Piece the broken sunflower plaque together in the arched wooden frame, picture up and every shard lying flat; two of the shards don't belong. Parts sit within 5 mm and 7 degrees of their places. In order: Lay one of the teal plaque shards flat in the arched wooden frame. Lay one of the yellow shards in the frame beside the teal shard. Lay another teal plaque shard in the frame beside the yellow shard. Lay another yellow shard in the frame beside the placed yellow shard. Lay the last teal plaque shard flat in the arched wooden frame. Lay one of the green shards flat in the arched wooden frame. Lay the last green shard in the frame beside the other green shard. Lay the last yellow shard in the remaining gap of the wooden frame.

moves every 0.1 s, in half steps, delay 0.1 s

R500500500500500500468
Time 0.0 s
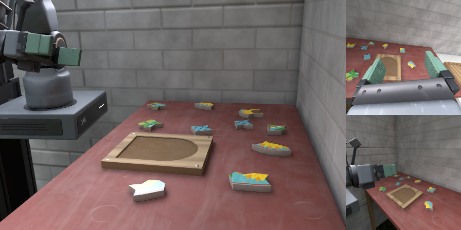C517 R444518427596507471475466409094e400447491

R509504495501500502500
R521510488504500505500
R543520477509500511500
R564530465512500516500
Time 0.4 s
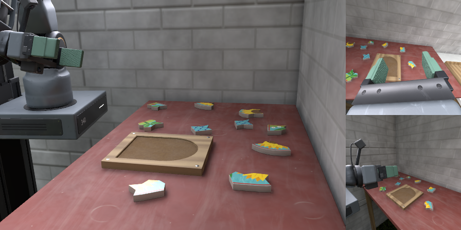C517 R449521424595512472477468408073e401447489

R579538459515500519500
R587542455516500523500
R590542456516500523500
R589542458514502522500
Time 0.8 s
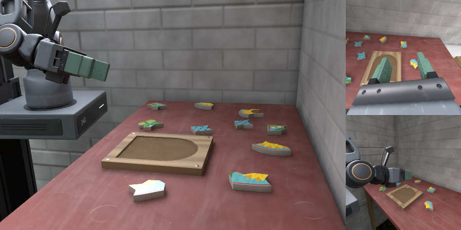C517 R467530415592530475482476405062e408450480

R590542460514504522500
R592542461516504523500
R591542464516502523500
R591542464514502522500
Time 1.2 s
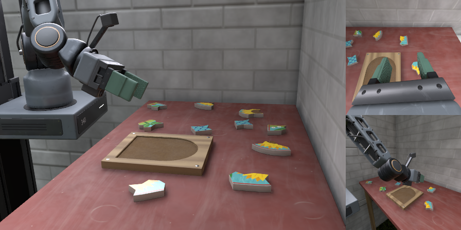C517 R488539407585548478484484403062e418455471

R593542466513504520500
R592540469513506520500
R585538472513506520500
R576534477509504518500
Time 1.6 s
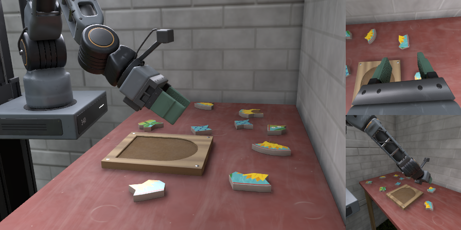C517 R507548400576563481483491402062e431464463

R570530479508504517500
R566528481509504515500
R560526483508504514500
R558526483507504512500
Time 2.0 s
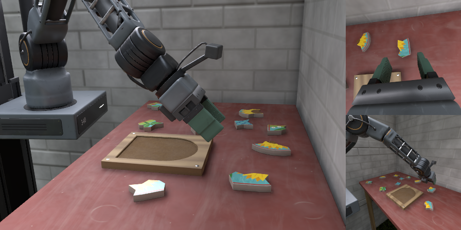C517 R522555396567573484481496402062e441474458

R559528485507504512500
R560534486508504514500
R554536488507504512500
R544534491505502509500
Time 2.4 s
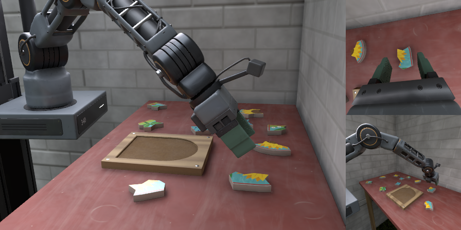C517 R535562393559580487479499402062e451488455

R531526494502502506500
R516518498
R507510499501500502500
R502502499
